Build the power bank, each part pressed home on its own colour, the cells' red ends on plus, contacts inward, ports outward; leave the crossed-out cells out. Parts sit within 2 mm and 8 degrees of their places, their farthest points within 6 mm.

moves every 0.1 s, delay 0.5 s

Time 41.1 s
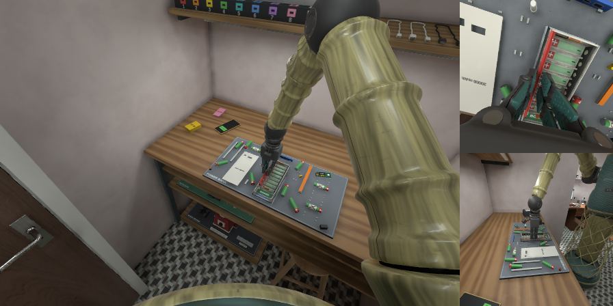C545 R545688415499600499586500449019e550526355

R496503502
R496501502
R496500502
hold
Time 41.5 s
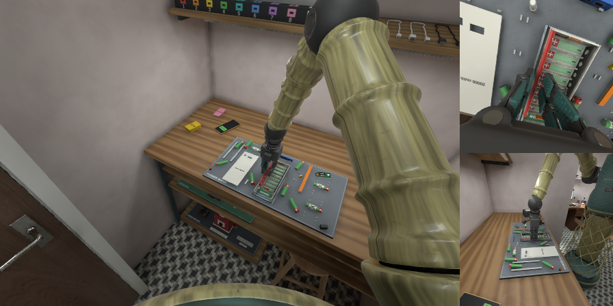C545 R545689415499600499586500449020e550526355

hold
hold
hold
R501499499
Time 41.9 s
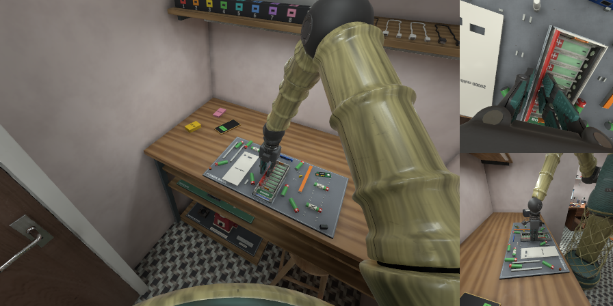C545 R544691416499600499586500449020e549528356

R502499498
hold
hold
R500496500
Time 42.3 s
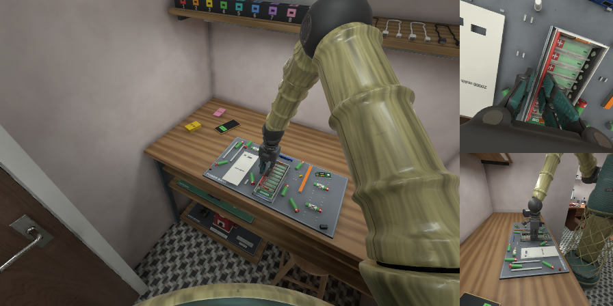C545 R543691416499600499586500449020e549528356

R500493500
R500493500
R500496499
hold
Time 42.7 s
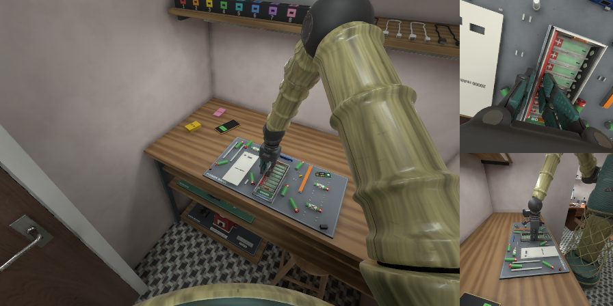C545 R544691416499600499586501449020e549528356

hold
hold
R500499500
R500499500500500499500
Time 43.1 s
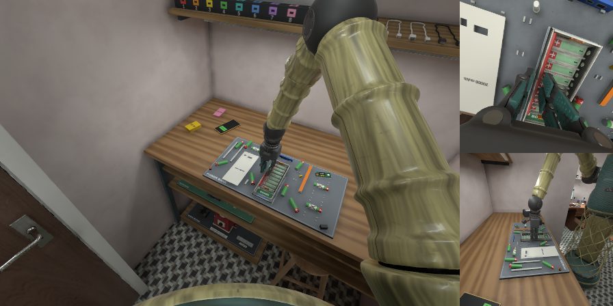C545 R544688416499600500586501449020e549526355

R499500501497500495500
R497501501495500490500
R495501502493500488500
R496501501493500488492
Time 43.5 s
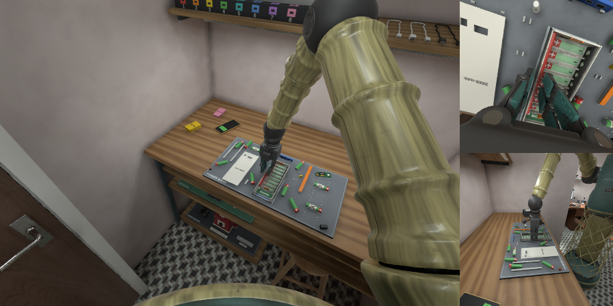C545 R544688415499600499586500449020e549526355

R498500501495500491500
R499501500497500495500
R500502500
R499504500
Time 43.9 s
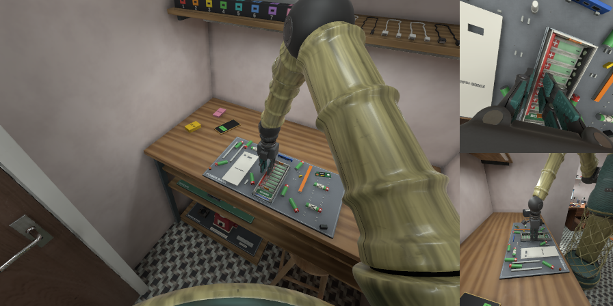C545 R543688416509599494586490450020e540528355

R499505500
R499506500
R500507500
R500510500
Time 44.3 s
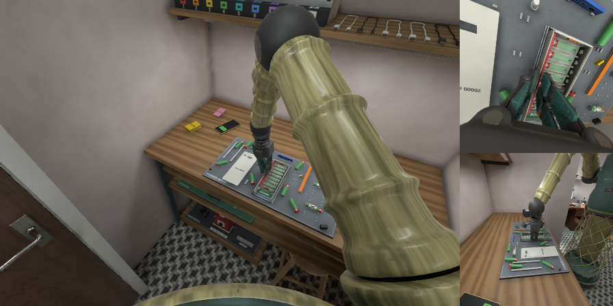C545 R542689416520597488584477451012e528533354

R500512500
R500514500
hold
hold
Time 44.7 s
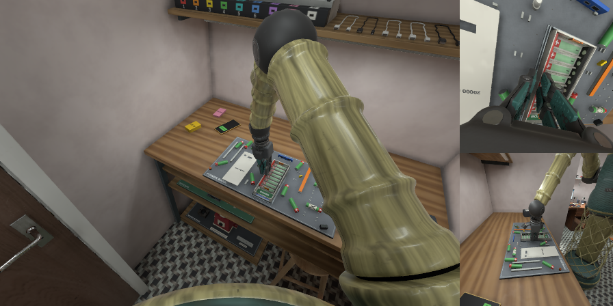C545 R542690417520597488584476451012e527535355

hold
R500510499
R501506499
R500501499
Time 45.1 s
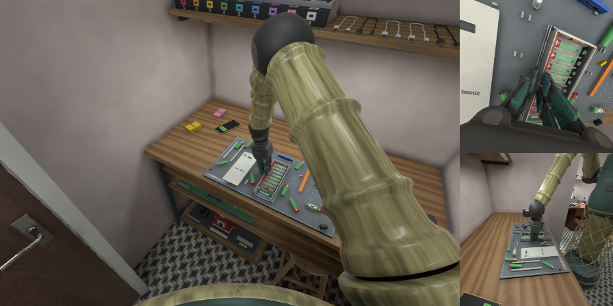C544 R542691417521597487583476451013e527536356

R500497500
R500491500
R499484500500499500500
R494478501500497500500
R487476504501494501500
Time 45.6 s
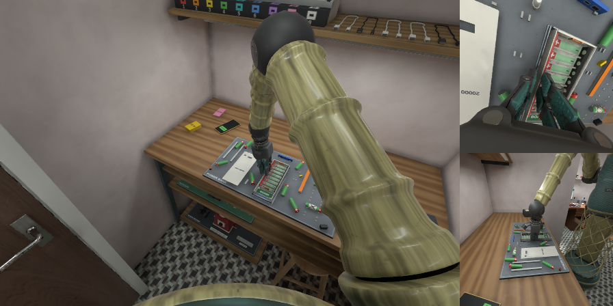C545 R542691417521597487584476451012e526536355

R476483509502489503500
R467493513502485504500
R462500514501483504500
R462503515501483505540
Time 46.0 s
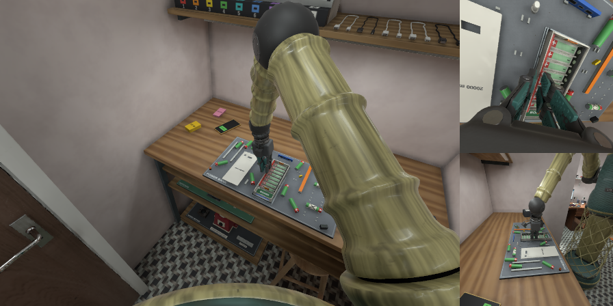C545 R542686417520597488584476452012e526532354

R462503514501483505540
R463503513501483505540
R462503514501483506540e506509505
R462502514501482506525e508510506
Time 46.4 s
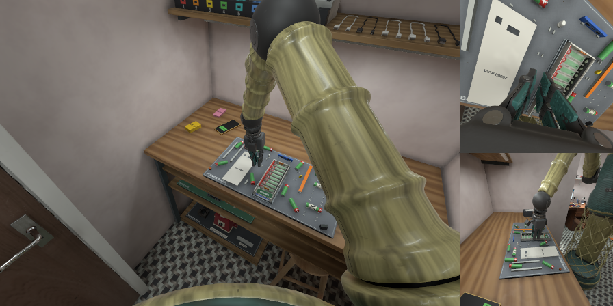C545 R530680421518598494593481467012e525527351

R463502514500482505500e506513506
R463503513500483505500
R464505513500484505500
R467508512499485505500
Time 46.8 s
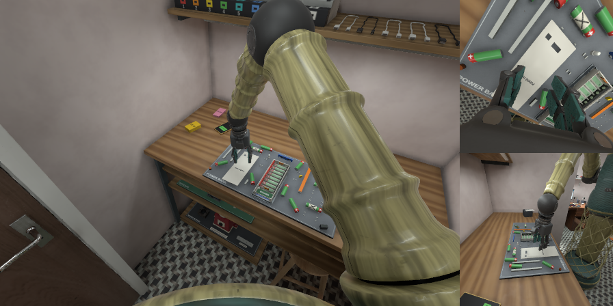C545 R513681427511599498599489493058e524530352

R478512508499490504500
R489514504500495502500
R496510501
R499505499
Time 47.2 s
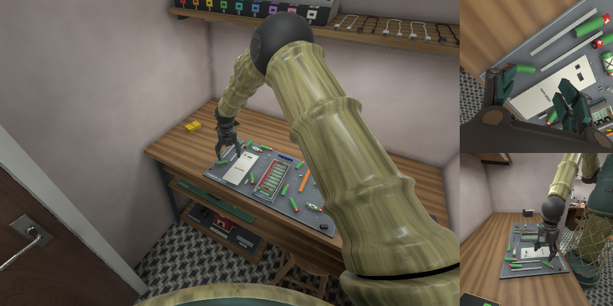C545 R497682433504600500598496520079e526536355

hold
hold
hold
hold
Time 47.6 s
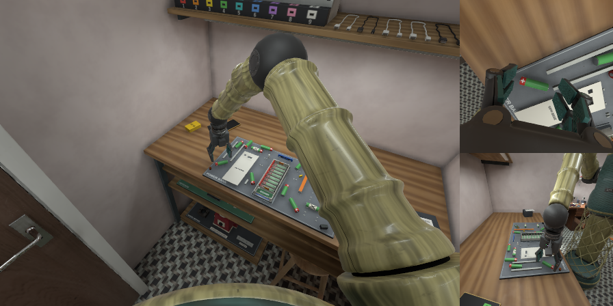C545 R488687436500600499595500533079e526545357

R500500500
hold
hold
hold
R500503500
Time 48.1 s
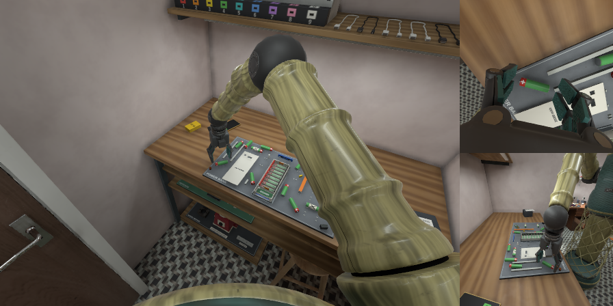C545 R488688436500600500595500533079e526546358

R500507500
R500509500
R500508499
R499505499
R499503499
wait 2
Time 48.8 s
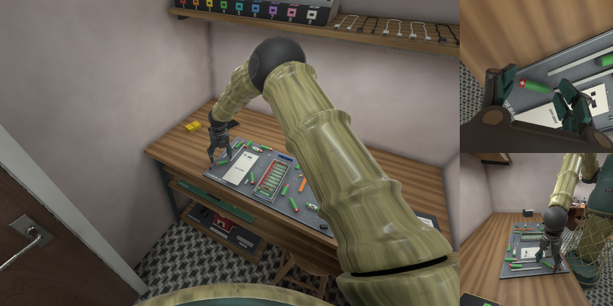C545 R488689436500600500595500532079e526547358

R500500500500501500475
hold
hold
R500499500
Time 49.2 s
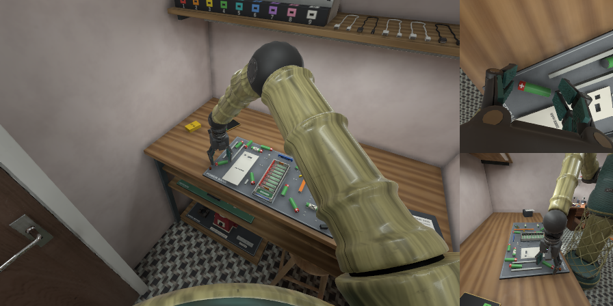C545 R488692436500600500595500532079e525549359

hold
hold
hold
hold
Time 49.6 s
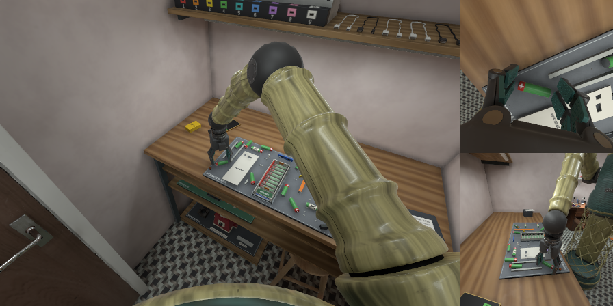C545 R488692436500600500595500532065e525549359

R500494500
R500486500
R502474500
R507468499500502500500
R520473498500507500500
R533485497499511500500
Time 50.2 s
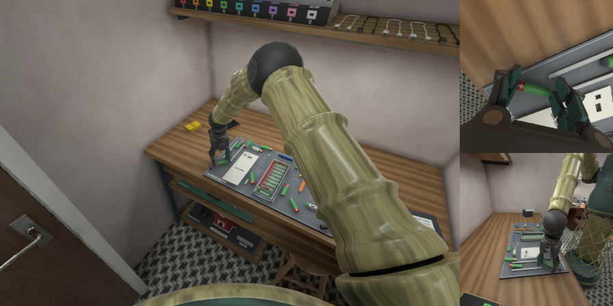C545 R488692436500600500595500532064e525549359

R544493497499514500500
R551498496500516500500
R554500495500517500500
R552499495500517500500
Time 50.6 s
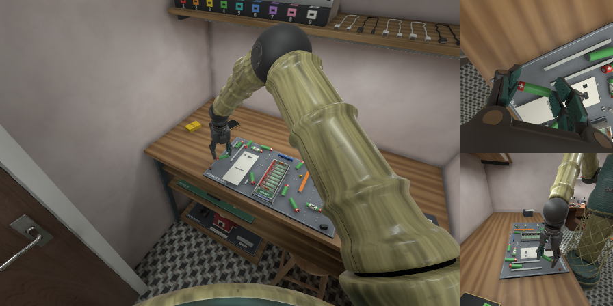C545 R491681436500600500596500529064e527541357

R552499496500517500500
R553500496500517499500
R553499495499517499500
R552499495500517500500
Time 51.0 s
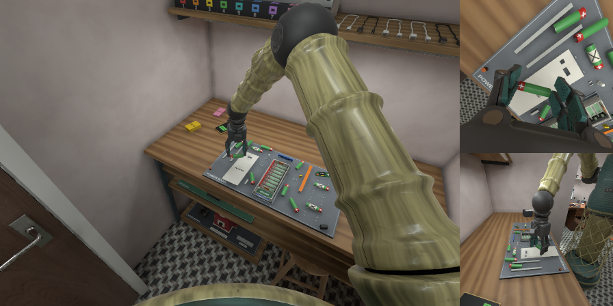C545 R511678434499600500600501507064e536533356

R552499495500517500500
R550501495500516499500
R543504497500513499500
R532507498500510500500e519505502
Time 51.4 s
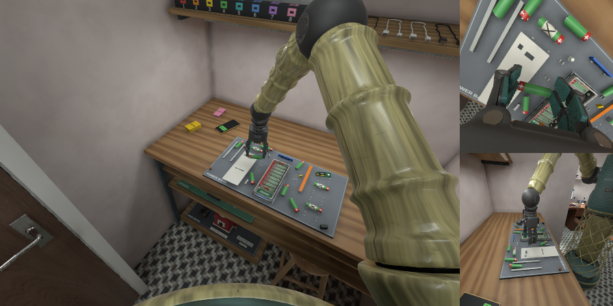C545 R535678433500600500598500481064e547529356

R519512498500507500500e513508503
R508515499
R502511499
R499505500
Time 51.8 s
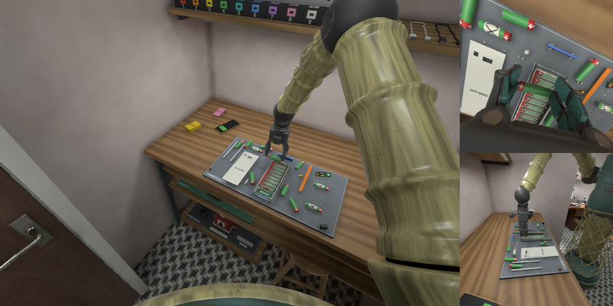C545 R557679431500600500590500457064e558526355

hold
hold
hold
hold
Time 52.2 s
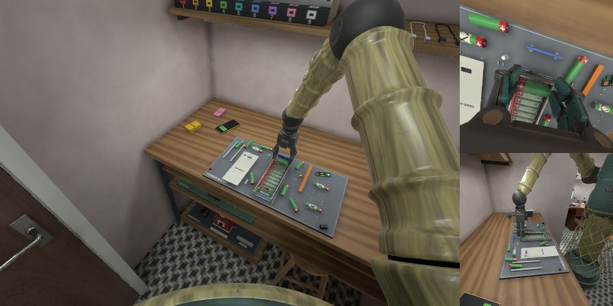C545 R564684430499600500586500449064e563530357

hold
R500504500
R500508500500501500500
R500508500
R500505500
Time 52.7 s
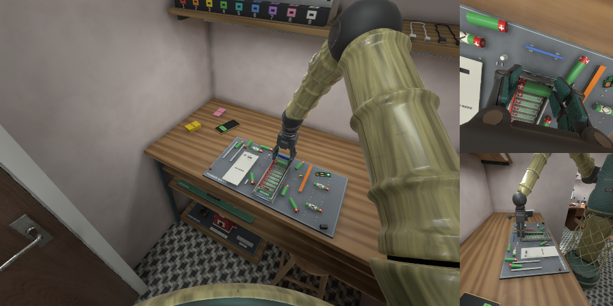C545 R564685430500600500586500450064e563531357

hold
R499500500500500500510
R499499500500500500506
hold
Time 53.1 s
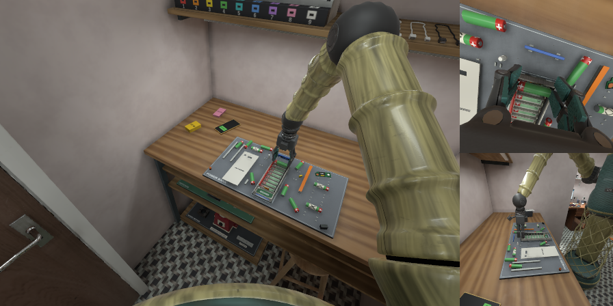C545 R564688431500600500586500449064e563533358

hold
hold
R500497499502500499500
R499495499503500498500
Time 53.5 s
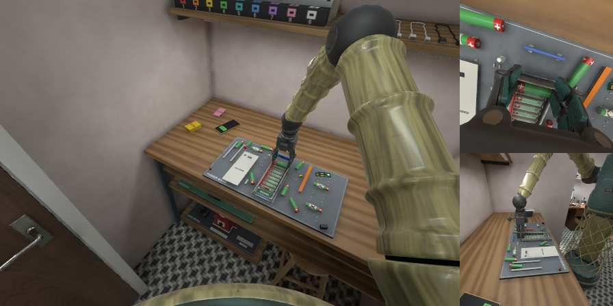C545 R564689431500600500586500449067e563534358

R499494499503500498500
R499494499504500498500
R499497498
hold
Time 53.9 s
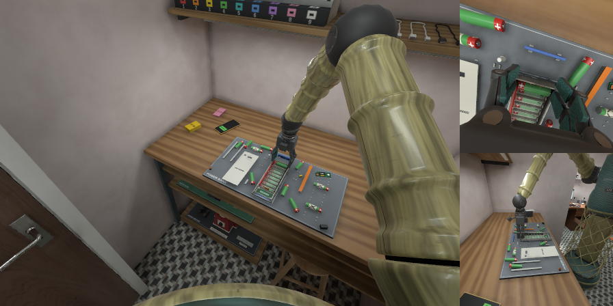C545 R564688431500600500586500449070e563534358

hold
R500500500500500499461
hold
R499499500
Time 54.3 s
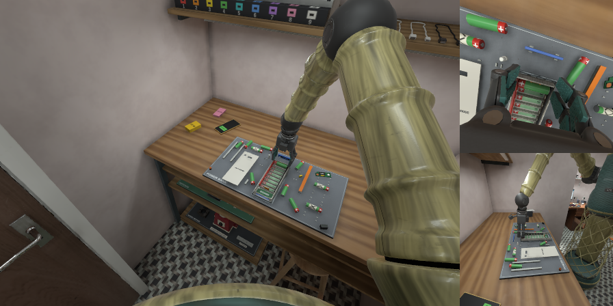C545 R564686430502600506586501449070e560530357

hold
hold
hold
hold
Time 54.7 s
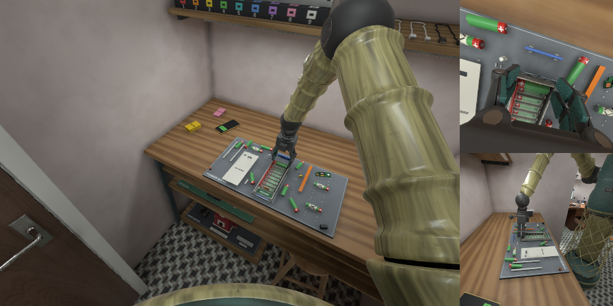C545 R564686430503600506586500449064e559530357

R500503499
R500506500
R500508500
R499508500
R499510500
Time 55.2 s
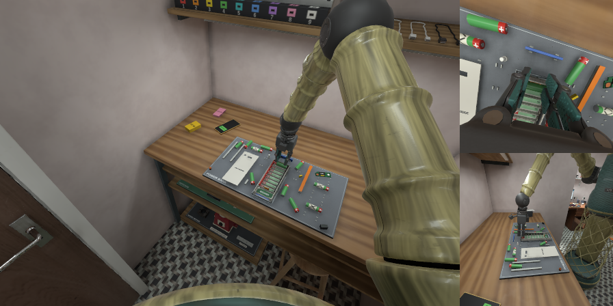C545 R564686430503600506586500449031e559530357

R500511500
R500511500
R500513500
R500514500
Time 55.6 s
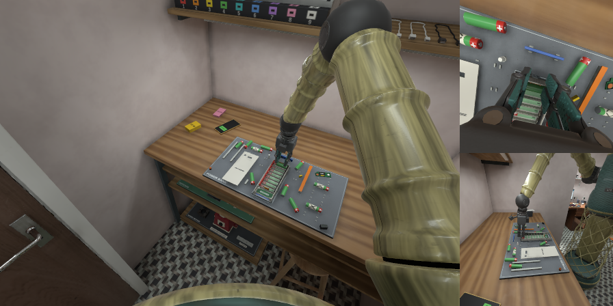C545 R564688430503600506586500449031e559531357

hold
hold
R500508500
R500501500500499500500
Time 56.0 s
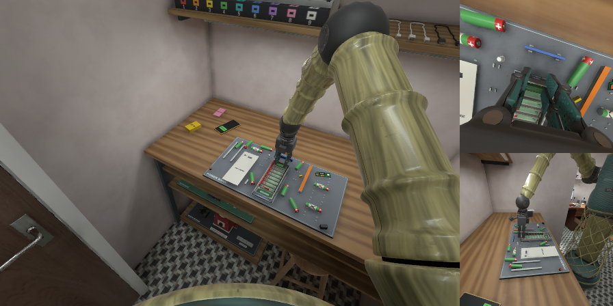C544 R564689431503600506586500449031e559533359

R498487502500498500500
R495474504501496500500
R485473510501490500500
R476484516500483500500
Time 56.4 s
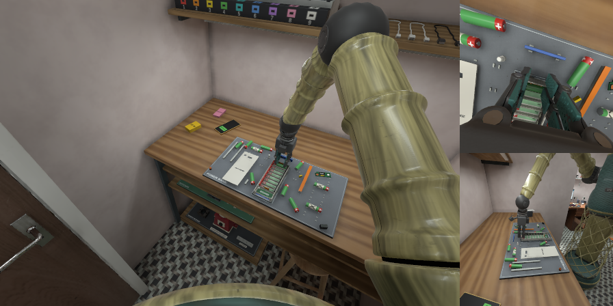C544 R564689431503600505586500449031e559533359

R469496523499477500500
R466503527498474500540
R464503527498473500540
R463501526499472500540
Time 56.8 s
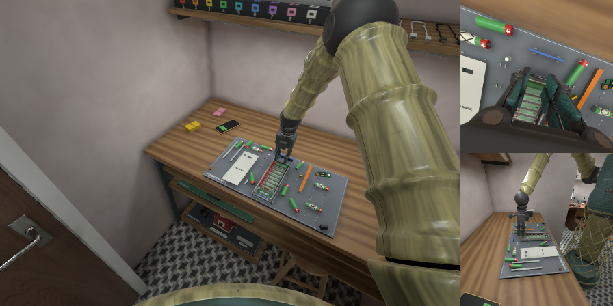C545 R562682432502600506589501454031e559528356

R463501526500472500526
R463503527499473500500
R464504527499473500500
R464503527500473500500
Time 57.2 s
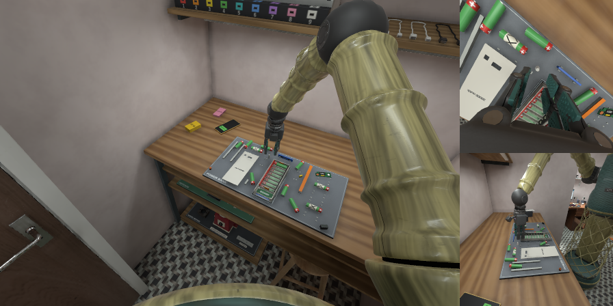C545 R548680442500600504599500488041e558532357

R463502527500472500500
R464503526499473500500
R467506523499476500500
R473509519500480500500
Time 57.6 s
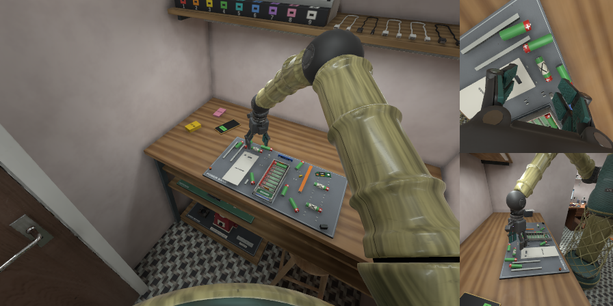C545 R532681454499600502595500530078e555544362

R483511513501487500500
R491513506501494500500
R497509502
R499505500
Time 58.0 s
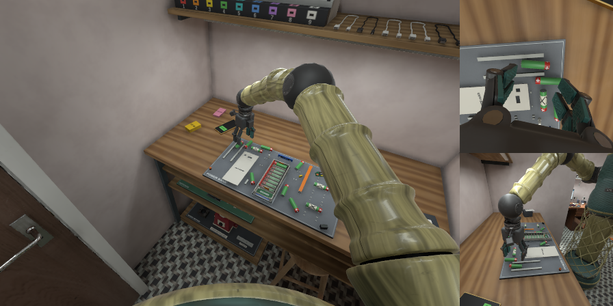C545 R516682465499600500575501566078e548562365

R500502500
hold
hold
hold
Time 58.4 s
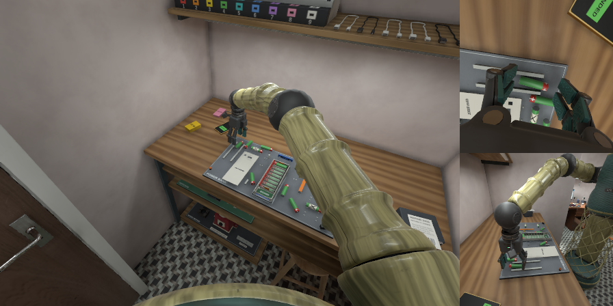C545 R510688470499600499562501578078e541578365

hold
R500503499
R500507499
R500509499
R500507499
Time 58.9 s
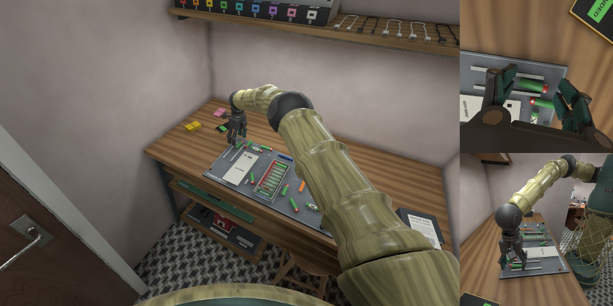C545 R510688470499600500563501578078e541579365

R499504499
R499503499
hold
hold
R500500500500500499475
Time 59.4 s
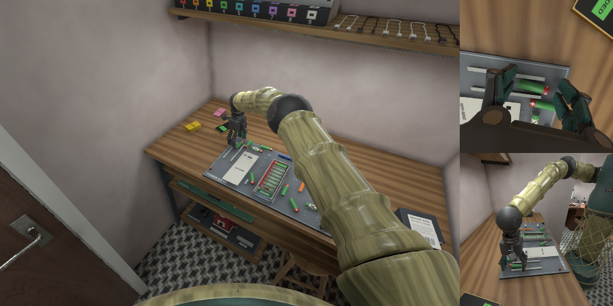C545 R510691470499600500563501578078e540581365

hold
R500500499500500500500
hold
R500500500
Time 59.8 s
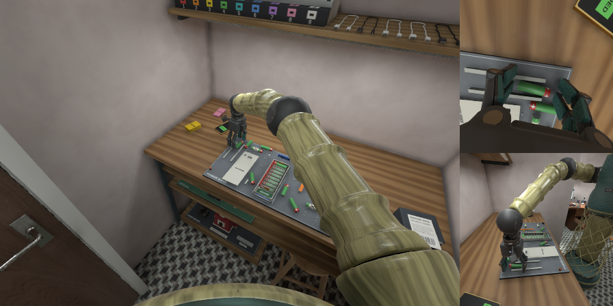C545 R510693469499600500563501578078e540583365

hold
hold
hold
R500494500
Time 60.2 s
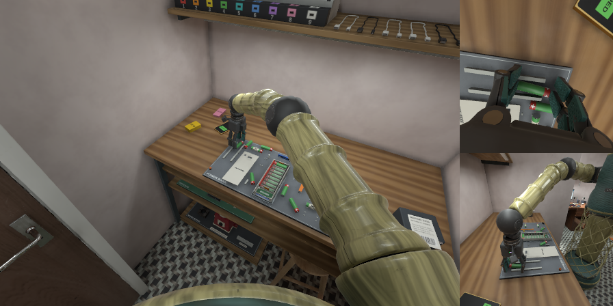C545 R510693469500600500563500578064e540583365

R500486500
R501474499500498500500
R504467495500495500500
R512472487500488500500
